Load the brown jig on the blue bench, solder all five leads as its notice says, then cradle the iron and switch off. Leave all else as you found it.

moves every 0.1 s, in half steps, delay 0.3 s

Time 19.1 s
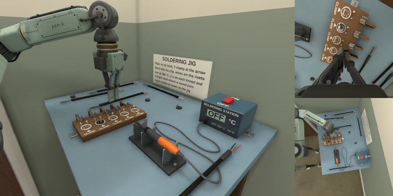C523 R470549372500600500415500553000e381508369

R527530490498528499500e525520517
R515532495498518499500
R505526499501510498500
R501514498
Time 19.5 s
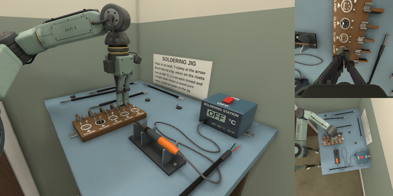C523 R478552369500600500432500574000e390511374

hold
hold
R500512500
R504522498
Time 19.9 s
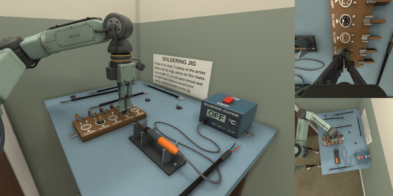C523 R480556368500600500437500578000e391514376

R504518498
R501508498500500500510
R500504500500500500508
hold
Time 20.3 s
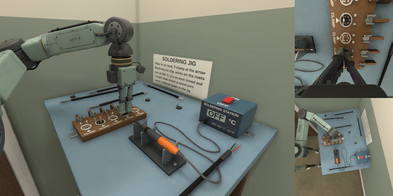C523 R480559368500600500437500578001e392515376

hold
hold
hold
R500490500
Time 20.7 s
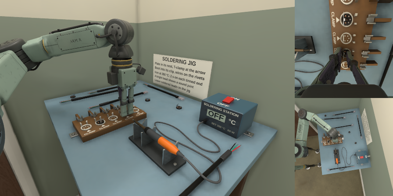C523 R480560368500600500437500578014e392516376

R500478500500500500522
R500456500e503474495
R505444503500498500500e511462493
R537456519500488500500e542464504
R576484537499478502500e576476517
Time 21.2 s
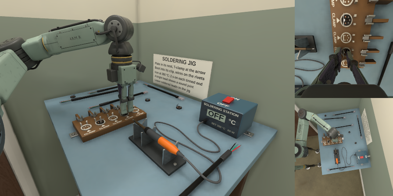C523 R480558368500600500437500578014e392515376

R597508548499472502500e593482519
R599518549500470500500e590490516
R599522549501470498500e590498513
R601524550503470499500e593504511
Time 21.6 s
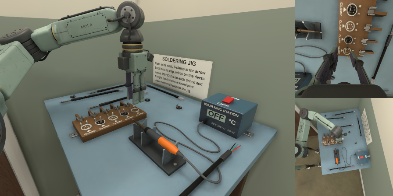C523 R491550373499600499429500571036e400508377

R601526550503480499500e595510507
R594524546504490498500e590514501
R579522539e580514498
R565518531501500498500e565512496
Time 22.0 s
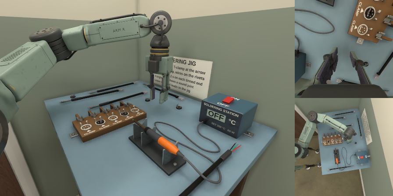C523 R512554384499600499416499554036e421507380

R547514523
R529510514
hold
hold
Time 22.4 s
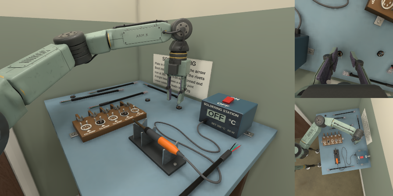C523 R528558391499600499415500552036e439510380

R500500500
hold
R502502501
R502514501
